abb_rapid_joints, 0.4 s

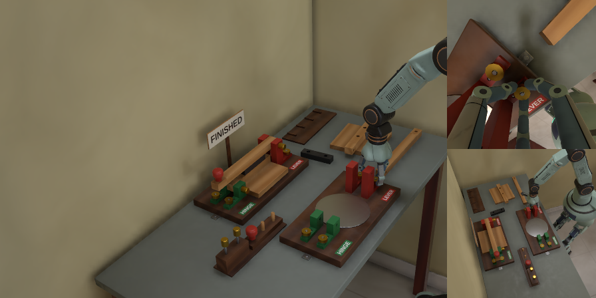R joints 25 10 125 7 36 153, 321 -163 56, 0 -1 -100, -100 7 0, 20, tips 0 -16 145, 17 5 146, -15 13 146. Torso joints 181. Base. Camera 141 1394 1150, 36 -77 -52, -93 -36 -9
MoveAbsJ [25.4,9.8,124.7,7.0,35.7,153.2], vmax, fine, tool0;
g_MoveTo 19.9;
Set_thumb [0.0,-16.1,145.3];
Set_index [17.3,4.5,145.8];
Set_middle [-14.6,13.5,145.7];
Set_torso [181.0];
Set_base [0.0,0.0,0.0];

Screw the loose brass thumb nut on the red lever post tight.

MoveAbsJ [25.4,9.7,124.6,7.0,36.0,158.9], vmax, fine, tool0;
g_MoveTo 4.8;
Set_thumb [0.0,4.0,133.5];
Set_index [-17.2,-0.8,124.8];
Set_middle [8.8,-12.1,125.7];
Set_base [-0.1,0.0,0.0];
